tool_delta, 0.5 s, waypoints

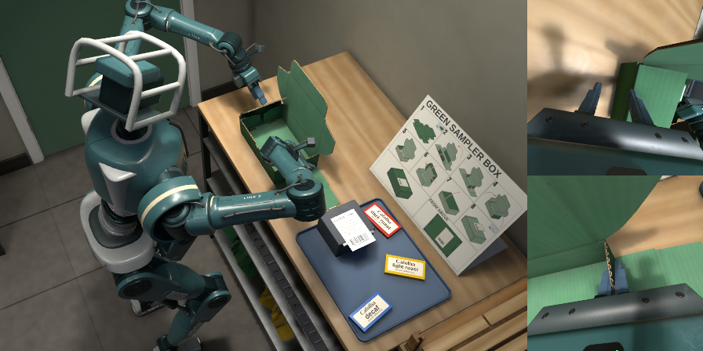R 187 1468 1102, 58 76 30, 45 1 -89, 2. L 29 1408 1329, 45 86 -22, 40 -42 -82, 47. Base. Camera 1490, 2 81 59, 100 -3 0

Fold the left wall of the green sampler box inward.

R498499503500501499498 L490552526500506501509 B500500500
